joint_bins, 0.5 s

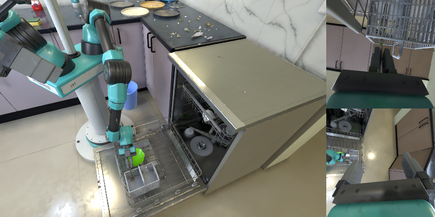R joints 14 5 111 40 28 55, 538 -383 935, 69 37 -62, 72 -42 55, 94. L joints -30 112 75 0 -45 -22, 515 -235 211, 53 -56 -63, 73 69 0, 9. Camera 881 -514 1128, -34 61 -72, 86 50 2

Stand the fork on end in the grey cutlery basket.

128 128 128 128 128 128 255 129 130 126 127 128 128 0
